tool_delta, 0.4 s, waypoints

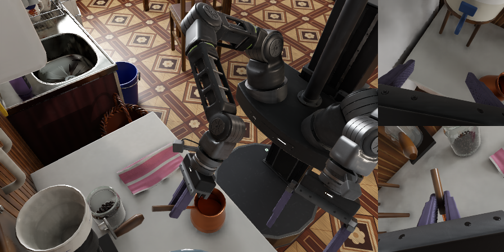R -36 690 284, -48 77 -42, -27 33 91, 15. L 239 619 190, -40 78 -49, -77 0 63, 110. Camera 1659, 0 77 63, 100 0 0

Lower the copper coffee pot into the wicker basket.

R507636412485499508485 L500500500
